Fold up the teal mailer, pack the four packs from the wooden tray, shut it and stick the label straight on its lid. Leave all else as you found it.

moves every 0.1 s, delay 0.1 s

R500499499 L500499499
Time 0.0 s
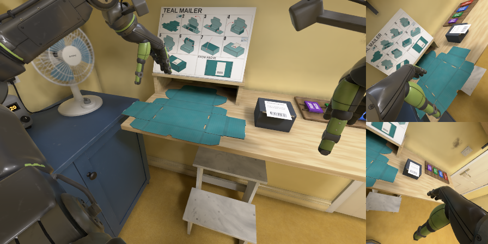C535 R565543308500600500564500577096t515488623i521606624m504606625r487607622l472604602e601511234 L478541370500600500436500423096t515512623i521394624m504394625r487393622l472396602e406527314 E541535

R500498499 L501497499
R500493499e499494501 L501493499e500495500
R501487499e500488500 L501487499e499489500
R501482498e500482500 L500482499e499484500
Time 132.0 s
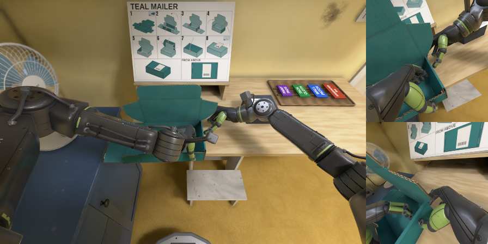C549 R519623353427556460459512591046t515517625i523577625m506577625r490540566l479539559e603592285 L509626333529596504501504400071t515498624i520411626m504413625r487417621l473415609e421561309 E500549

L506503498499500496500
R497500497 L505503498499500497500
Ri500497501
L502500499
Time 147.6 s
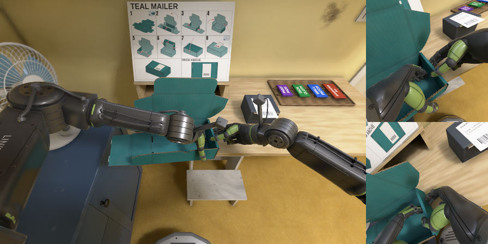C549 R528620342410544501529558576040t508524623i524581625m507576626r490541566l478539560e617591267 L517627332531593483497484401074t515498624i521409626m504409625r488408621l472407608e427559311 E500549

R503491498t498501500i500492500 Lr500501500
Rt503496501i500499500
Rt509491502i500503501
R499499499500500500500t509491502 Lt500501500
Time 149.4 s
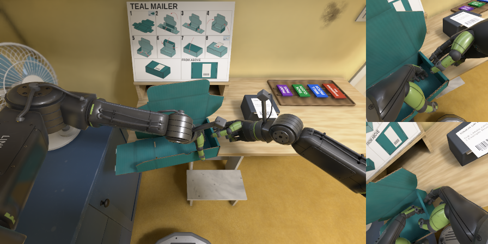C549 R530617342410543500527558577045t515517624i524577625m507576626r490541566l478539560e618589267 L517627332532593483497483402073t515497624i521409626m504409625r488408621l472407608e426559311 E500549

hold
R500496498501499499500t500493500i500507500m499507500 L496499498500499501500
R507485497504494497500t500483500i500518500m499518500 L486497495501493503500
R512475496506490495500t500484500 L473495492503487504500
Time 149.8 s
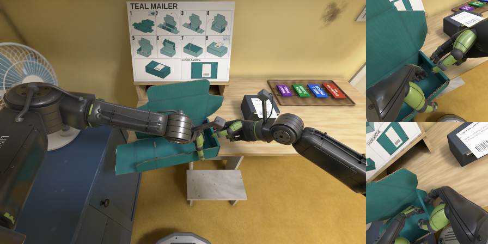C549 R530616341410544499527556578053t515513624i524581625m506580626r490541566l478539560e618589267 L515627332531594483499483401073t515497624i521409626m504409625r488408621l472407608e425559310 E500549

R510476496507488494500 L462494490503486505500e483495495
R505482496507486493500 L455496489503488506500e478493493
R502487496507485493500 L452498489503492506500e473493490
R501489497508485493500 L452499490502495506500e470494487
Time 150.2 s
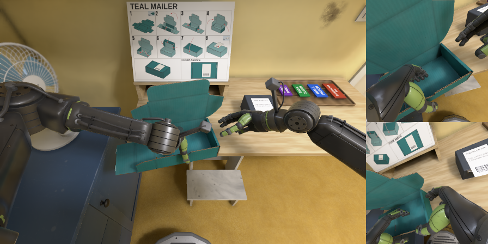C549 R535608340417553487515545588080t515499624i524594625m506594626r490541566l478539560e622583267 L498625328526596494519489402073t515497624i521409626m504409625r488408621l472407608e418557308 E500549

R501490496508486493500 L452500490502497506500e469492485
R501491496508486493500 L457500492502499505500
R500492495508486493500 L472500502501505503500
R499491496508486493500 L488498515500510501500
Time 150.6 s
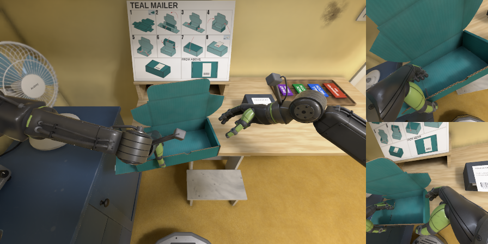C549 R536604338427564476499534594080t515499624i524594625m506594626r490541566l478539560e622580269 L479624324519598497522493403073t515497624i521409626m504409625r488408621l472407608e404554301 E500549

R499493497507486493500 L495500519500511500500
R500494497507486493500 L495495518500510500500
R499494495508486493500 L490477510500506498500
R498493494508486493500 L483461503500503494500e474477477
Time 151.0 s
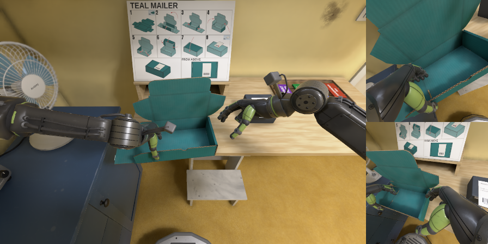C549 R536602336440574470481524595080t515499624i524594625m506594626r490541566l478539560e621579272 L476623332518598494507493401073t515497624i521409626m504409625r488408621l472407608e398551297 E500549

R498493494508486493500 L473463502500502489500
R498494495508486493500 L467473505499502485500
R497495496507486493500 L464486508498502483500
R497495496507486493500 L465494511498502483500
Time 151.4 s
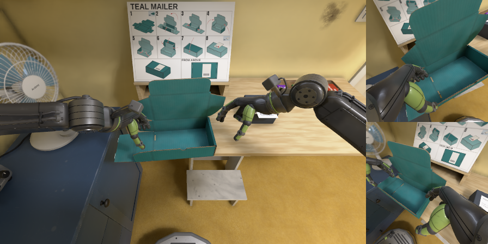C549 R537600335455584468463515592080t515499624i524594625m506594626r490541566l478539560e620578275 L465609334535593492502491400073t515497624i521409626m504409625r488408621l472407608e383546282 E500549

R498495495507486493500 L467500513498502483500
R499495495508485493500 L468501517499502483500
R499496495508486493500 L470500525499502484500e493512488
R498496495507487494500 L474498533500502486500e501519500
